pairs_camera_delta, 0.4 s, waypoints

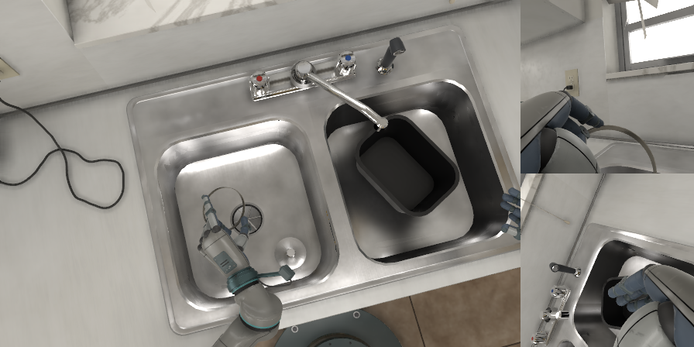R 446 66 885, -90 -35 27, 42 -49 76, 93, tips 15 -10 122, 21 103 119, 4 105 123, -13 105 119, -28 101 98. L -72 78 1025, -2 -67 75, 73 50 47, 54, tips 17 3 122, 15 -100 120, 7 -32 73, -8 -29 66, -17 -31 58. Camera 1133, 0 -21 -98

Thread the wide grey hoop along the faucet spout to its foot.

R: position x=+0 y=+0 z=+0 rotation rx=+0.0 ry=+0.0 rz=+0.0 | L: position x=+93 y=-32 z=+0 rotation rx=+0.4 ry=-5.8 rz=+16.2 grip=-15 thumb thumb_x=+1 thumb_y=-9 thumb_z=+1 index index_x=+0 index_y=+6 index_z=+2 middle middle_x=+0 middle_y=+0 middle_z=+1 ring ring_x=+0 ring_y=+0 ring_z=-1 little little_x=+1 little_y=+0 little_z=+1
